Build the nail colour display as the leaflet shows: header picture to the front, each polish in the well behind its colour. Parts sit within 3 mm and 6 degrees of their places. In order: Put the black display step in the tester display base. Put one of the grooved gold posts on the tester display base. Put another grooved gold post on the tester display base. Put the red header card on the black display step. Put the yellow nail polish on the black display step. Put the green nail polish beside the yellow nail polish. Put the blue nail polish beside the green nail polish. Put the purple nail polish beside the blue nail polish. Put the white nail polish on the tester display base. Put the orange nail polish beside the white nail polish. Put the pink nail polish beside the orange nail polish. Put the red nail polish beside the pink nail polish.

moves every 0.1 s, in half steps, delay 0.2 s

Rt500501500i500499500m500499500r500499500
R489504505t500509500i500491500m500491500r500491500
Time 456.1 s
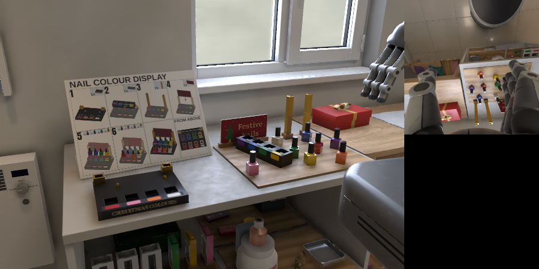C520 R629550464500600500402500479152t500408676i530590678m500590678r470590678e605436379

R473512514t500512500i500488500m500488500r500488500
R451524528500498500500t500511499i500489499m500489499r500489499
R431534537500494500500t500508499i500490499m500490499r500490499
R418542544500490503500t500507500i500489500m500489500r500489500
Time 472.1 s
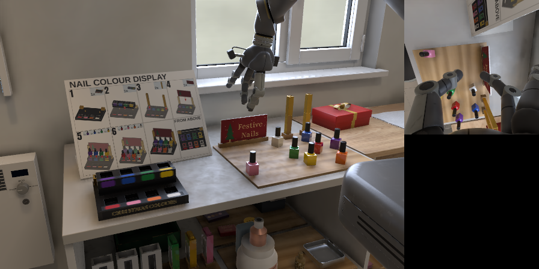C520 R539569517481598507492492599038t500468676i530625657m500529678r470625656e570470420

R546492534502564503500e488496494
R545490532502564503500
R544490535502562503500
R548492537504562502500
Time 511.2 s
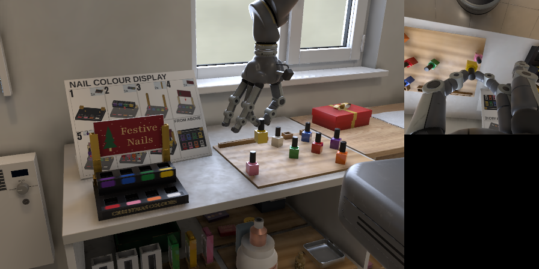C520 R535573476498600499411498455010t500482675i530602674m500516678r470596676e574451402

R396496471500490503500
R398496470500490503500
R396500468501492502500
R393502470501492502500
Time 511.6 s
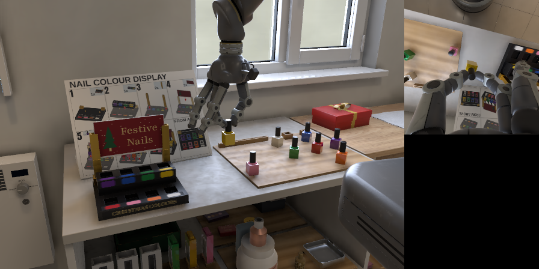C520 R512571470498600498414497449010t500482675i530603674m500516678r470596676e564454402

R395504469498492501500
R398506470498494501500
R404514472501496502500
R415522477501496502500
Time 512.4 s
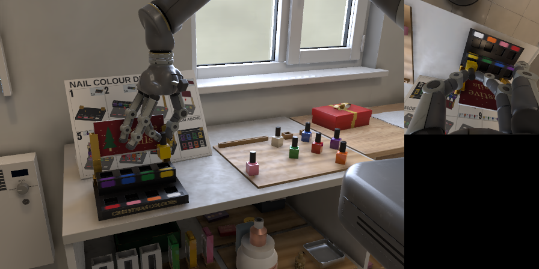C520 R473578458498600498419497442010t500482675i530603674m500516678r470596676e544467404

hold
hold
hold
hold
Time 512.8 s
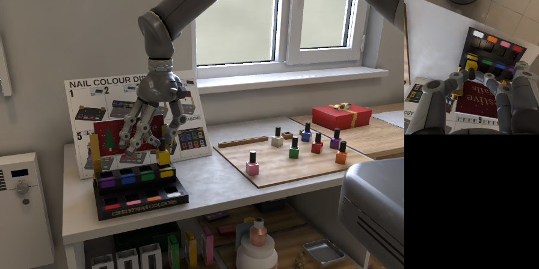C520 R473580458497600498419496442010t500482675i530603674m500516678r470596676e544467404

hold
R502504503500504503500
R503508505500508503500
R502512503
R500516500
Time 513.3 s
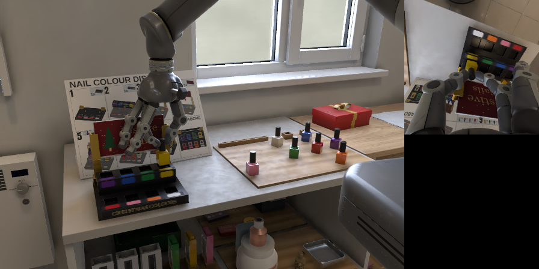C520 R473581459496600498417495445010t500482675i530603674m500516678r470596676e545467404

R502520499
R502520499
R501512502
hold
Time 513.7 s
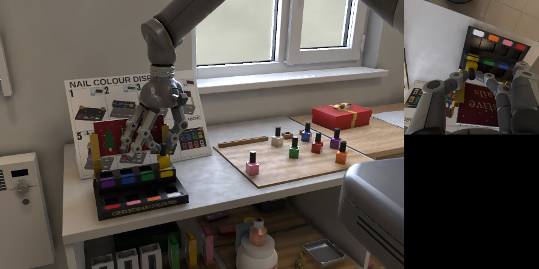C520 R473585459496600498417495445010t500482675i530603674m500516678r470596676e544469405

hold
R500502500t500513495i500503498m500478490
Rt500499500i500501500m500499500
Rt500498500m500501500
Rt500497500m500502500
Rt500497500m500503500
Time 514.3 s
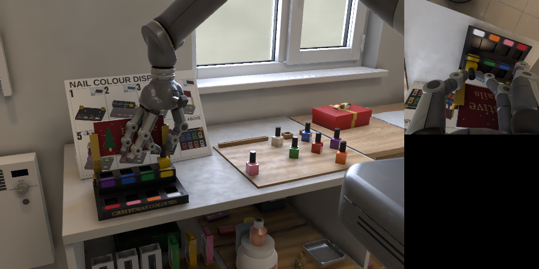C520 R473585459496600498417495445012t500481675i530603674m500517678r470596676e544469406

Rt500494500i500506496m500507500r500508496
Rt500493501i500513491m500507500r500517491
Rt500496501i500516488m500505500r500517490
Ri500515489m500502500r500516489
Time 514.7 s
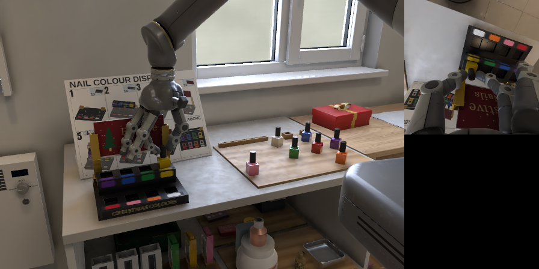C520 R473585459496600498417495445021t500477675i530605672m500521678r470599675e544469406

Rt500499500i500510492r500511491
R500488500i500506495r500511491
R500470500i500503497r500508494
R511458502r500505496
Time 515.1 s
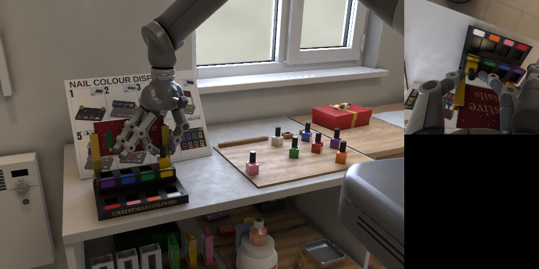C520 R473585459496600498417495445028t500474676i530622659m500525678r470618662e544469405

R533456506500502500500r500502498
R560468512i500501499
R584490519501504502500r500501499
R598506524504508502500
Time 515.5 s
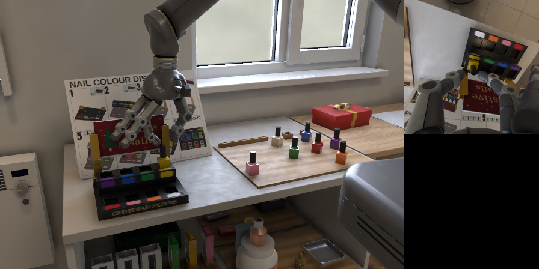C520 R478576460495600498416495445028t500473676i530624657m500525678r470624658e550462403

R600510527506512501500
R600510530507514500500
R600510530508514501500e539474489
R599510533508514501500e537476491
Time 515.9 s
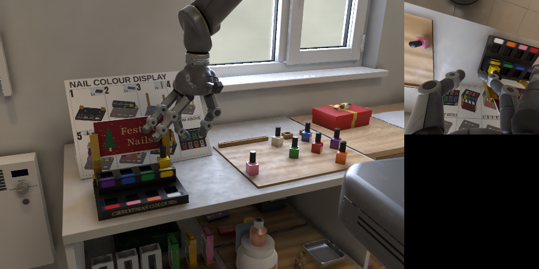C520 R499577466494600502413496451028t500473676i530624657m500525678r470625657e562455402

R598510534508514501500e538482498
R597510539508514501500e537488501
R596510542508512501500
R595510543507514500500
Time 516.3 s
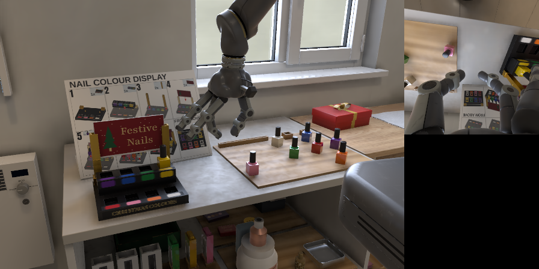C520 R521580473493599509408497461028t500473676i530624657m500525678r470625657e570450401

R595510543507514500500
R592510547510514500500
R591510548510514500500
R589510550507512500500
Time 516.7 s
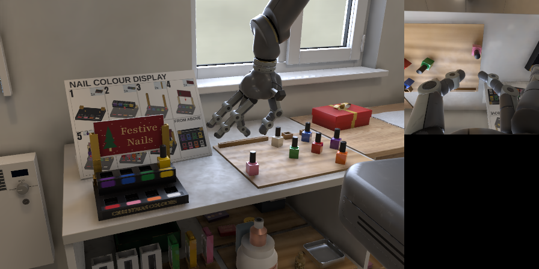C520 R542582483494598516404499471028t500473676i530624657m500525678r470625657e578450403

R588510555507512500500
R585510555507510500500
R579510552504506499500
R559516539
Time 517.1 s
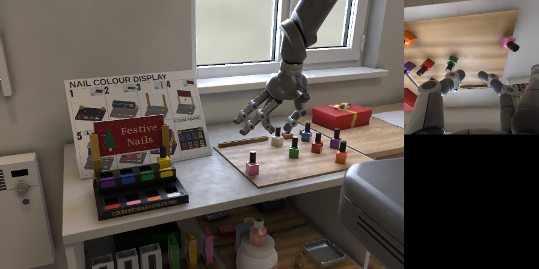C520 R562584495495597522402500480028t500473676i530624657m500525678r470625657e586453408

R531526522
R509524506
R500512500
hold
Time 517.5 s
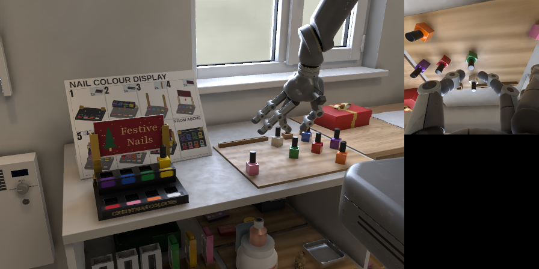C520 R573589503496597523402500482028t500473676i530624657m500525678r470625657e590457413

hold
hold
hold
hold
hold
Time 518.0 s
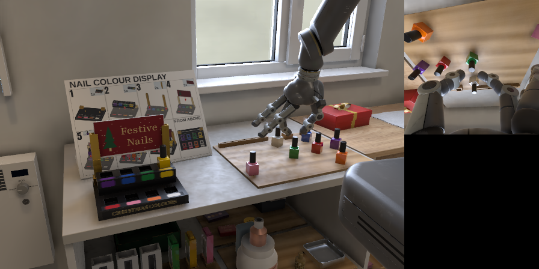C520 R573590502496597524402500482028t500473676i530624657m500525678r470625657e590457413

R500514500t500504500m500495500
R498526501
R500530503t500504500m500495500
R501526502t500504500m500495500
R500516500t500504500m500495500
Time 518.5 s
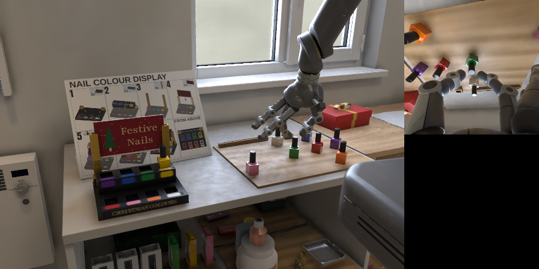C520 R573593503496597524402500482022t500476676i530624657m500521678r470625657e589459415

Rt500504500m500495500
Rt500504500m500495500
Rt500504499m500492497r500499501
Rt500514494i500494505m500477489r500494505
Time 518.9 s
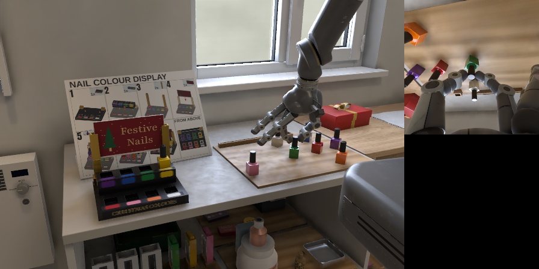C520 R573596503496597524402500482014t500479676i530624657m500517679r470625657e589461416

R499498498t500524489i500493506m500463479r500493506
R494482495t500526486i500492506m500461476r500492506
R484464487501498502500t500526487i500492506m500460477r500492506
R458456471501496502500i500492506r500492506
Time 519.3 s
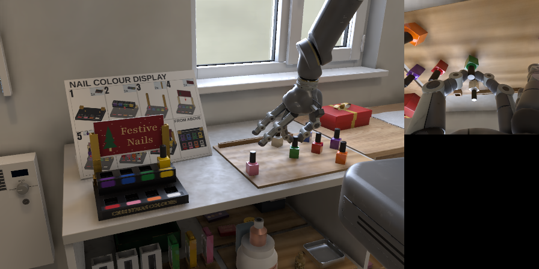C520 R572595502496597524402500482010t500481675i530618662m500515677r470619662e589460415

R434458456500496500500i500492505r500492505
R421458448499492498500i500492505r500492505e458464454
R417456446500488500500t500520491i500492505m500466482r500492505
R417456446498486501500t500515494i500492505m500474488r500492505
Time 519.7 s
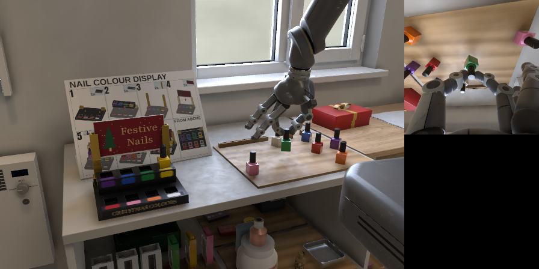C520 R559585494494597524403500477010t500482675i530608669m500515677r470609668e583452406

R419458447498484501500t500512496i500492505m500479491r500492505
R414462451498482501500i500491504r500491504
R412464452498482501500t500511496i500493503m500480492r500493504
R412462455498482501500r500494502
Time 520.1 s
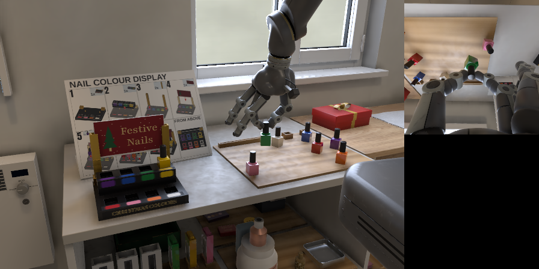C520 R541576482491597523406499466011t500481675i530599674m500515678r470600674e579445397

R410464456498484501500t500513495i500498501m500479490r500497501
R407466458500484500500m500478490
R405470460498482501500
R405472462498482501500
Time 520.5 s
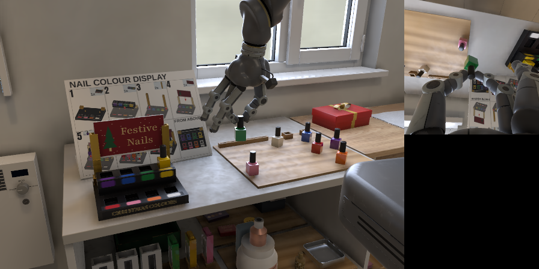C520 R520568472488597522411499454011t500481675i530595676m500515678r470594676e574443391

R402472466498482501500t500514494m500476489r500501500
R400474466498482501500
R399476469498482501500
R399478471500484503500
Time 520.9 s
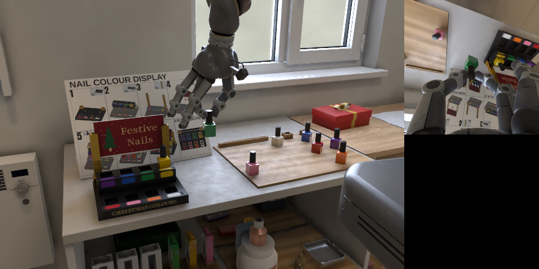C520 R498562464484597518419498442011t500481675i530594676m500515678r470595676e568444390

R400482473500484503500
R399490476501484502500e450524506
R403502478500488500500
R418532482500492500500
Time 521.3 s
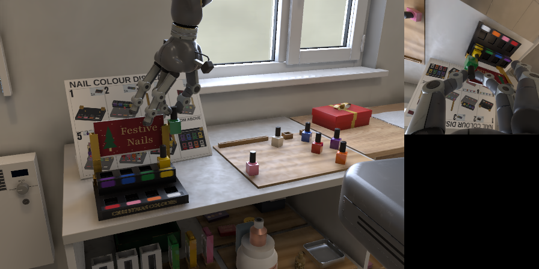C520 R476558458482597516427497432011t500481675i530594676m500515678r470595676e558448391

R440560488500494503500
R467576494t500517493m500472486
R488578496501498502500t500520491m500469483
R499566498t500522490m500465481
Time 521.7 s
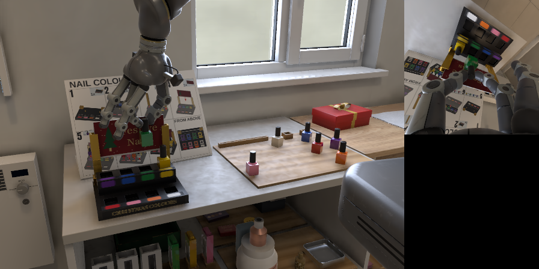C520 R462569454481597514430497429011t500481675i530594676m500515678r470595676e548457396

R503546500t500525488m500462478
R503522500t500526487m500460476
Rt500524489m500463479r500499500
Rt500518492i500497501m500470484r500496501
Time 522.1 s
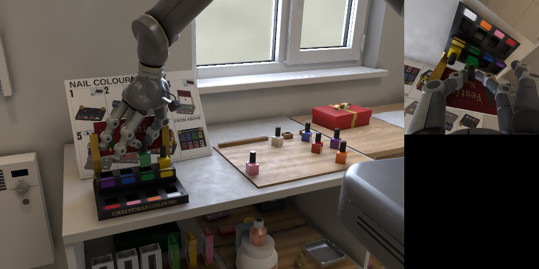C520 R461580454481597515430497428010t500482675i530594676m500515678r470595676e545461398

Rt500512495i500495502m500478490r500495502
Rt500511496i500497501m500481491r500498501
Ri500501500r500501500
hold
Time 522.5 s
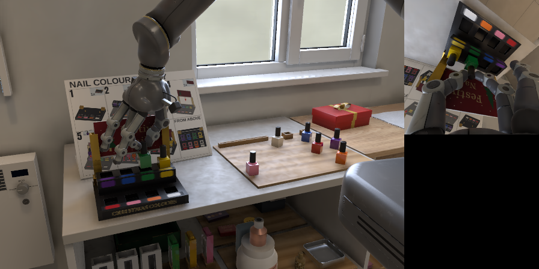C520 R461580454480597515430497428011t500481675i530591678m500515678r470591678e545461398

hold
R500502500500504500500i500501499r500502499
R500506500498506501500
R500512500
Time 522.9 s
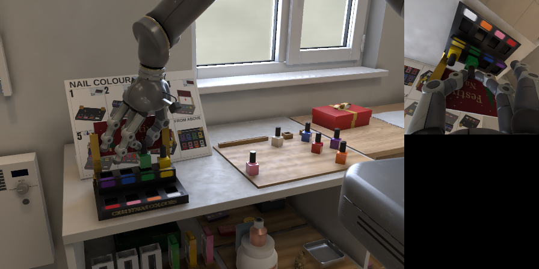C520 R461580454481597515429497429011t500481675i530593677m500515678r470593677e545461398

R501514502500502500500
R501518502
R499518498
R502512499
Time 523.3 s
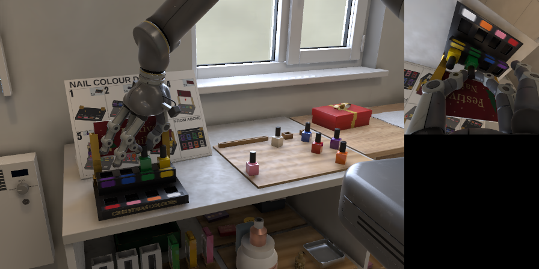C520 R461584454481597515428496431011t500481675i530594676m500515678r470594676e544462399

R502504499
Rt500513495i500501500m500478490
Rt500512495m500480491
Rt500510496m500484493
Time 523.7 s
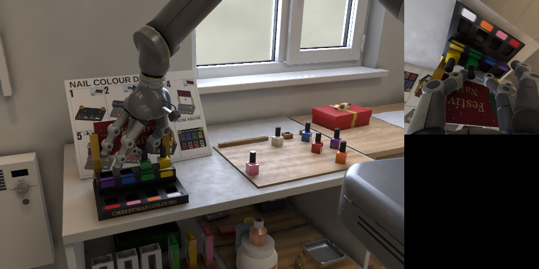C520 R461585454481597515428496431011t500481675i530594676m500515678r470594676e544463399

Rt500503499i500499500m500494498
Rt500499500m500501500
Rt500498500m500502500
Rt500496500m500503500
Rt500495500m500504500
Rt500493500i500515493m500507500r500514493
Rt500496500i500521489r500517491
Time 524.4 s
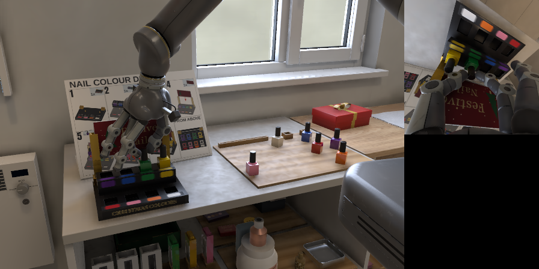C520 R461585454481597515428496431018t500477675i530593676m500519678r470594676e544463399

Ri500523487m500504500r500521488
Ri500517488r500518488
R500496500t500500501i500511491r500514490
R500478500i500506495r500508493
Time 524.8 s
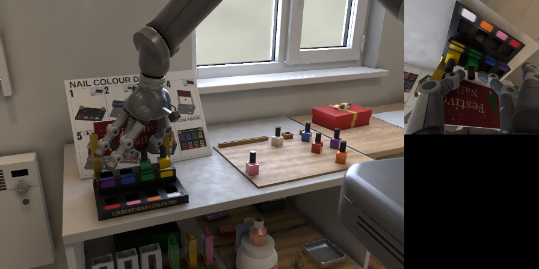C520 R461585454481597515428496431028t500474675i530618663m500525678r470616665e544463399

R503458500i500503497r500504496
R510434503r500504497
R522422507i500505496
R553440516499502498500i500505496
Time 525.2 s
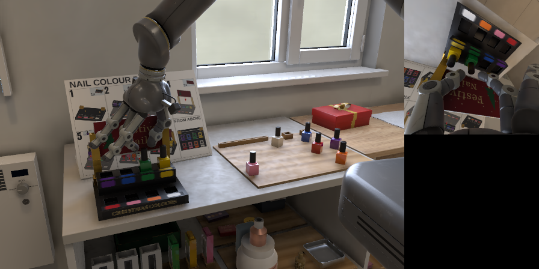C520 R462576454481597515428496431028t500473676i530619662m500525678r470621661e547459397

R585468526499506498500i500508493r500502498
R599492533499510498500i500504496
R603504535499514498500
R604510536498518497500
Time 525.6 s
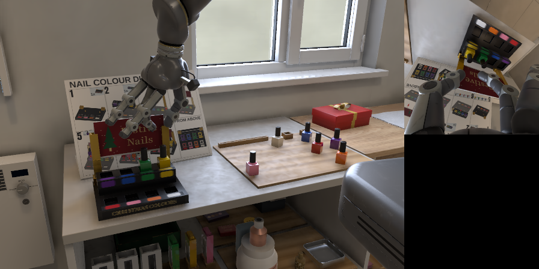C520 R478568460482597516425497434028t500473676i530625657m500525678r470625656e558451395

R603512537498520497500
R601512541498522497500
R602512543498522497500
R600512547499522498500e525496507
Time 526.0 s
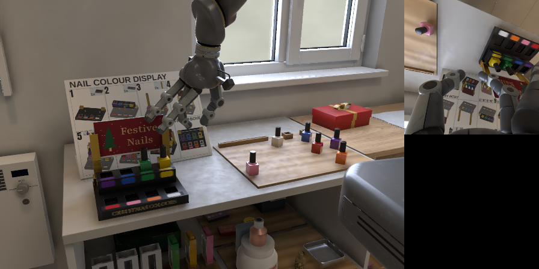C520 R501570468486598517416497446028t500473676i530624657m500525678r470625656e566448396

R599510550499522498500
R598510551498522497500
R595512555498522497500
R592512557498524497500
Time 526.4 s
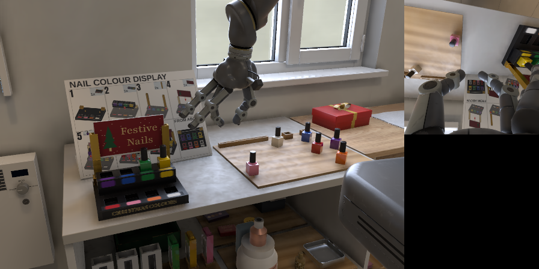C520 R524573479490598518408498461028t500473676i530625657m500525678r470625656e573448398

R592512560499524498500
R590512561499522498500
R591510563499522498500
R588512565499522498500
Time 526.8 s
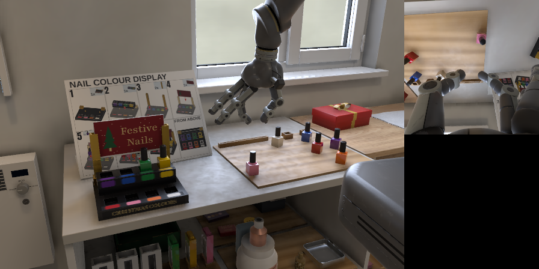C520 R544575492494598517402498478028t500473676i530625657m500525678r470625656e578451405

R586512569499522498500
R584510573499522498500
R582510574499522498500
R580512575499522498500
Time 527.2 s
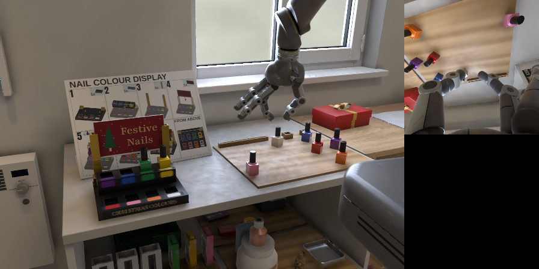C520 R563578508498599516400499495028t500473676i530625657m500525678r470625656e583459414

R579512576499520498500
R577512578499516498500
R576512579500514500500
R568520575500510500500
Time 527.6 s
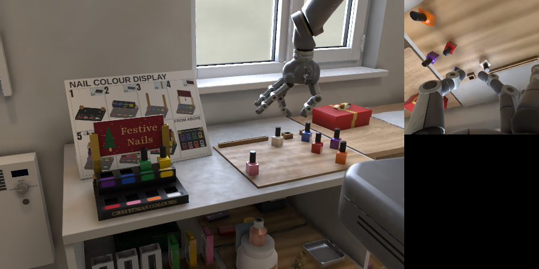C520 R581581525502599514401500510028t500473676i530625657m500525678r470625656e588472425

R557528567
R535536542
R513536515
R501520502
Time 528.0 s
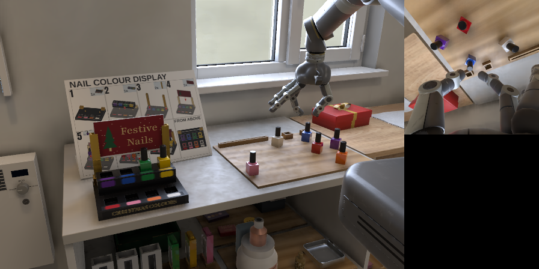C520 R594587539502599513401500515028t500473676i530625657m500525678r470625656e593490435

hold
R500500500
hold
hold
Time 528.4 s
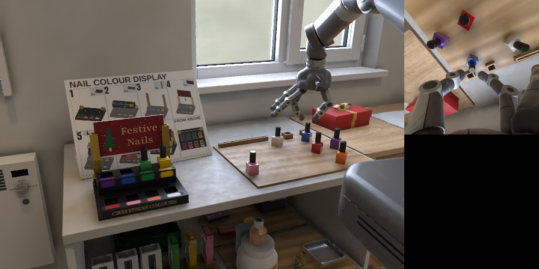C520 R594589539502599514401500515028t500473676i530625657m500525678r470625656e593491435

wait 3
R499514498t500506500m500495500
R497528500500498500500
R497532500t500506500m500495500
R498526501t500506500m500495500
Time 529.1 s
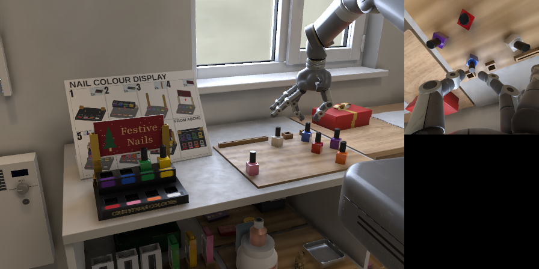C520 R594591539502599514401500514024t500475676i530625657m500523678r470625656e593492436

R500516500t500506500m500495500
Rt500506500m500495500
Rt500505498i500499501m500492497r500499501
Rt500515493i500495505m500476489r500493506
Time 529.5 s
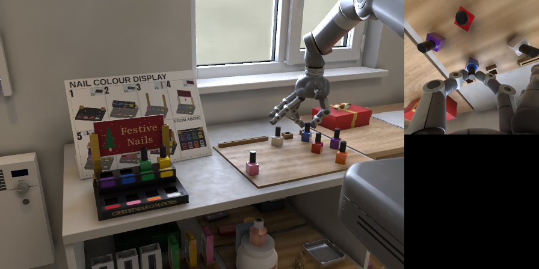C520 R593596539502599514401500514014t500481676i530625657m500518678r470625656e593494436

Rt500524487i500493506m500463479
R500496500t500527485i500493506m500460476r500493506
R499478498t500527486i500492506m500459476r500492506
R493458493t500526487i500492506r500492506
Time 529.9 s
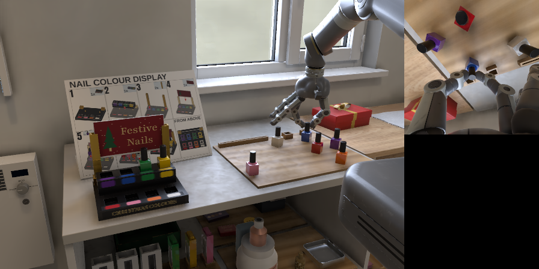C520 R593596539502599514401500514010t500484675i530620661m500517678r470620661e593494436

R474446474500498500500i500492506r500492506
R454446452i500492505r500492505
R436458435500496500500i500492505r500492505
R430474425500492500500i500493504r500492505e464422452
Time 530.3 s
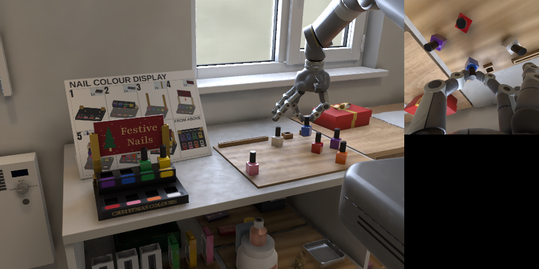C520 R590587535502599514401500513010t500484675i530611668m500517678r470611668e591482431

R427480424497488500500t500525487i500492504r500492505
R425480426497486500500
R423480427498482501500i500494503
R422480428498480501500i500494503r500499500
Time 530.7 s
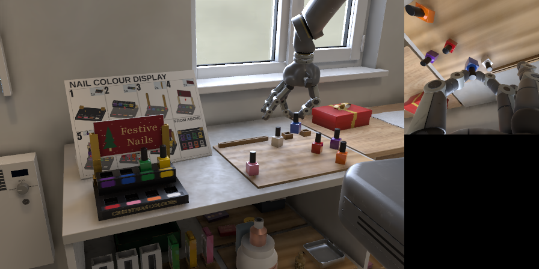C520 R574581519501599515400500506010t500484675i530602673m500517678r470602674e584466420

R421480431498480501500
R420482432498480501500
R416480434498480501500r500498501
R416480437498482501500
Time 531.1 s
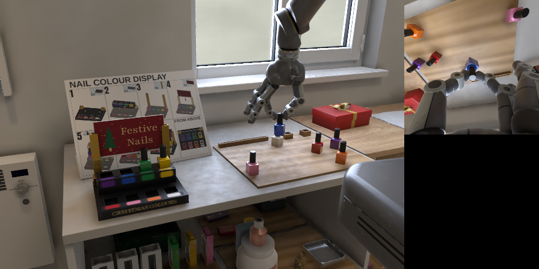C520 R556577503498599515400499491010t500484675i530596676m500517678r470599675e579456410

R413480439498480501500r500496501
R414480441498480501500
R412480442498480501500
R409480444498480501500
